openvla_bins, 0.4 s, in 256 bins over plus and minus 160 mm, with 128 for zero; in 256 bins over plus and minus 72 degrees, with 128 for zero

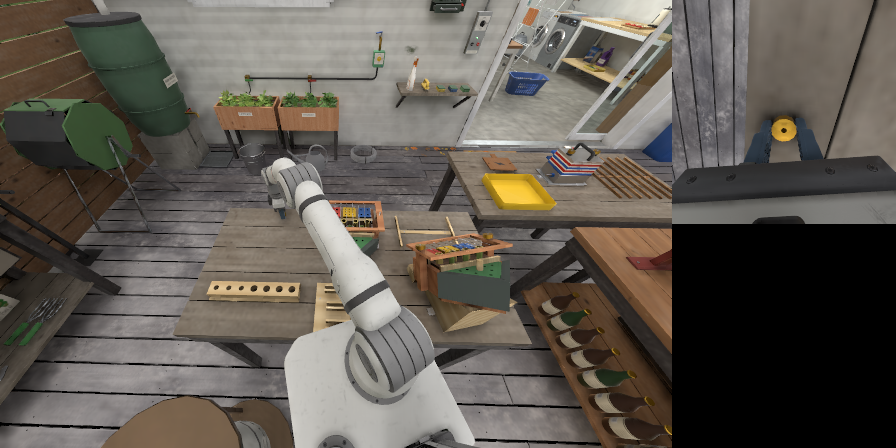R -250 -48 1055, 0 65 76, 20 75 -63, 28. Base. Head -17 50. Camera 789, 0 -65 -76

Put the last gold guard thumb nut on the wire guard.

139 108 100 128 125 124 52 128 128 128 128 128
